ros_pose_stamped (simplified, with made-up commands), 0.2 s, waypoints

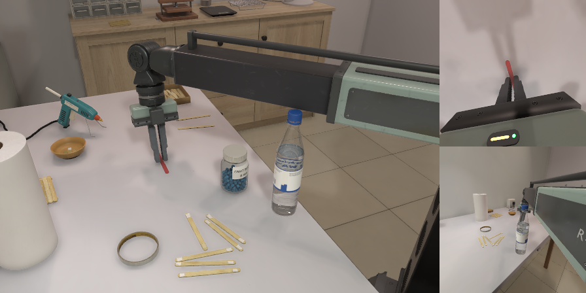R 145 -797 15, 12 16 -98, -80 60 0, 8. Camera 749 -249 548, -72 -44 -53, -52 85 0
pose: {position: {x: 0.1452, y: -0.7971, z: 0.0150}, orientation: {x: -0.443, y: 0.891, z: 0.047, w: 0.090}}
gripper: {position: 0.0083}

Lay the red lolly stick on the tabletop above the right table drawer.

pose: {position: {x: 0.1460, y: -0.7966, z: 0.0147}, orientation: {x: -0.443, y: 0.891, z: 0.047, w: 0.089}}
gripper: {position: 0.0223}
